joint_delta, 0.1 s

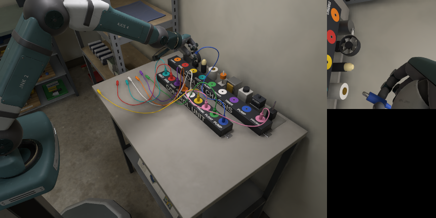R joints -17 39 87 -6 -48, 771 203 1030, 61 -28 -74, 57 80 17, 1, tips 18 35 106, 20 56 108, 7 46 62. Torso joints 624. Base. Camera 349 -540 1537, 23 69 -69, 92 -38 -8

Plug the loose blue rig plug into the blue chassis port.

R542511493479432499t500508496i500491495m500500500 B500500500
